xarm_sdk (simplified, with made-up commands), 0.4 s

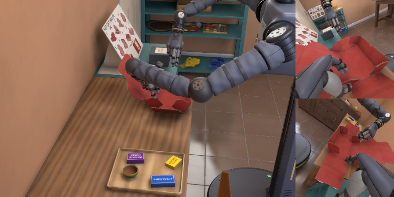R 478 -280 911, 0 -1 -100, 12 99 -1, 96, tips 15 -12 123, 23 106 124, 7 106 126, -10 40 66, -22 39 60. L 548 62 894, -31 1 -95, 3 100 0, 31, tips 15 -24 124, 23 -70 125, 6 -70 125, -10 -40 66, -21 -39 59. Base. Camera 361 1552 1763, 13 -85 -51, -99 -15 0
right.set_servo_cartesian([477.6, -279.7, 910.6, -179.7, 0.0, 173.2])
right.set_gripper_position(850)
right.move_thumb(15.5, -11.9, 122.8)
right.move_index(23.5, 106.2, 124.1)
right.move_middle(6.7, 105.7, 125.7)
right.move_ring(-9.6, 40.4, 65.8)
right.move_little(-21.6, 38.7, 59.6)
left.set_servo_cartesian([547.7, 62.1, 893.9, -179.9, -17.8, 178.5])
left.set_gripper_position(276)
left.move_thumb(15.1, -23.6, 124.1)
left.move_index(23.3, -69.7, 125.1)
left.move_middle(6.4, -70.0, 125.4)
left.move_ring(-9.9, -40.4, 65.7)
left.move_little(-21.4, -39.1, 59.4)
base.move(0.0, 0.0, 0.0)

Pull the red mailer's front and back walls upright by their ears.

right.set_servo_cartesian([476.7, -279.9, 910.5, -179.7, 0.1, 173.2])
right.move_thumb(15.3, -11.5, 123.3)
right.move_index(23.9, 106.3, 124.4)
right.move_middle(6.6, 105.5, 125.4)
right.move_ring(-9.7, 40.2, 65.5)
right.move_little(-21.4, 38.6, 59.6)
left.set_servo_cartesian([548.9, 62.9, 893.6, -180.2, -17.5, 178.6])
left.set_gripper_position(282)
left.move_thumb(15.2, -23.0, 124.2)
left.move_index(23.4, -70.0, 125.2)
left.move_middle(6.2, -70.7, 125.0)
left.move_ring(-10.0, -40.3, 66.2)
left.move_little(-21.1, -39.3, 59.8)
